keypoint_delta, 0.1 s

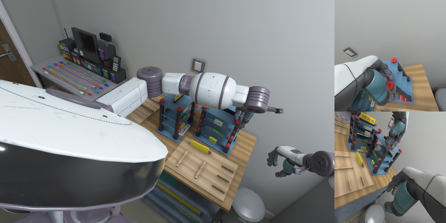R 522 695 415, 0 100 0, -3 0 100, 31, tips 22 32 153, 33 83 154, 9 83 154. L 399 621 625, 1 100 -2, -17 -2 -99, 35, tips 22 -30 153, 33 -85 154, 9 -85 154. Base. Camera 890, 3 67 74, 100 -5 0

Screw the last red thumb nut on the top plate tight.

R500499500501500505501499496t500500500i500500500m500500500 L503498498520501507471499504t500500500i500501500 B500500500
